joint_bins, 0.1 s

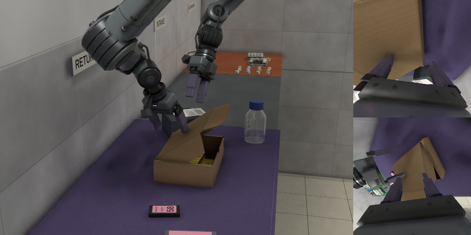R joints 55 64 -102 117 -33 -8 -43, 296 -175 209, 0 52 -85, -17 -84 -52, 53. L joints 42 16 -84 82 -53 -21 42, 331 -71 135, -13 -43 -89, 99 -10 -9, 94. Torso joints 785. Base. Camera -318 1109 640, 44 -83 -33, -88 -47 0

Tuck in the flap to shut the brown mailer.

135 128 130 131 109 138 138 35 127 127 132 122 124 135 134 254 128 128 128 128
